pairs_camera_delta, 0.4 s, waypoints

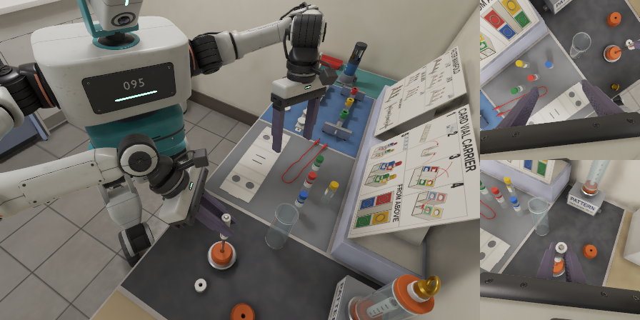R -27 149 568, 56 61 56, -13 73 -67, 19. L 138 -52 658, 2 79 61, -84 34 -42, 96. Base. Camera 1514, 10 -67 -74

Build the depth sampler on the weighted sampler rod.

R: position x=-8 y=+52 z=+58 grip=-10 | L: position x=+0 y=+0 z=+0 | base forward=+0 left=+0 turn_left=+0.0
